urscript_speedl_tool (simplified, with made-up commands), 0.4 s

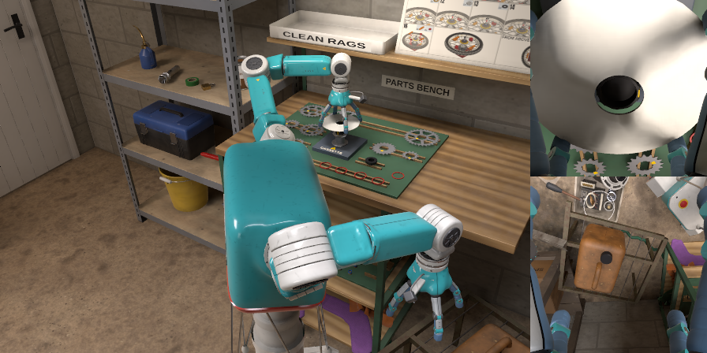R 271 822 719, 0 100 0, -9 0 100, 126, tips 0 -73 123, 72 0 123, 0 72 123, -72 0 123. L 208 848 1618, -1 100 -1, 15 -1 -99, 126, tips 0 75 122, 74 0 122, 0 -71 123, -72 0 123. Base. Camera 1824, -4 55 83, 100 7 0

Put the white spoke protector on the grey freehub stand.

right: speedl(in_tool([0.000, 0.000, 0.000, 0.00, 0.00, 0.00]), a=5)
right: rq_move(0)
right: set_thumb([0.000, 0.000, 0.000])
right: set_index([0.000, 0.000, 0.000])
right: set_middle([0.000, 0.000, 0.000])
right: set_ring([0.000, 0.000, 0.000])
left: speedl(in_tool([-0.001, -0.004, 0.052, 0.00, 0.00, 0.00]), a=5)
left: rq_move(17)
left: set_thumb([0.000, 0.000, 0.000])
left: set_index([0.000, 0.000, 0.000])
left: set_middle([0.000, -0.002, 0.000])
left: set_ring([0.000, 0.000, 0.000])
set_base([0.000, 0.000, 0.000])
